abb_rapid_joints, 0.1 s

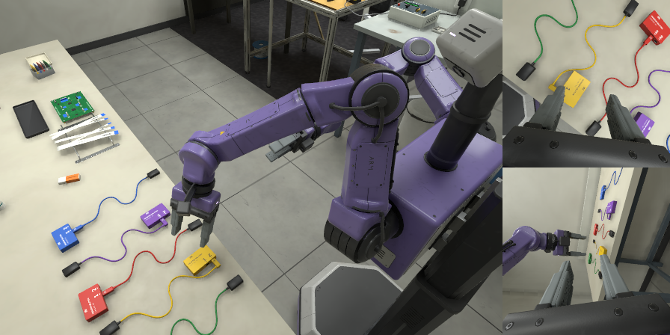R joints 117 20 65 114 101 -21 87, 385 197 130, 2 100 -9, 34 -9 -94, 42. L joints 167 -16 -45 122 16 -59 -85, 315 508 104, -11 36 -93, 86 50 9, 63. Torso joints 592. Camera -81 633 727, 55 -42 -72, -62 -79 -1
T_ROB_R: MoveAbsJ [116.5,19.7,65.2,114.1,100.8,-20.8,86.7], vmax, fine, tool0;
T_ROB_R: g_MoveTo 42.0;
T_ROB_L: MoveAbsJ [167.4,-15.8,-45.3,122.1,15.9,-59.1,-85.4], vmax, fine, tool0;
T_ROB_L: g_MoveTo 63.0;
Set_torso [591.8];

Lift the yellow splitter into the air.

T_ROB_R: MoveAbsJ [113.6,8.2,67.4,108.9,121.9,-22.4,76.5], vmax, fine, tool0;
T_ROB_R: g_MoveTo 36.0;
T_ROB_L: MoveAbsJ [168.4,-16.1,-43.8,127.1,8.5,-49.7,-94.9], vmax, fine, tool0;
T_ROB_L: g_MoveTo 59.0;
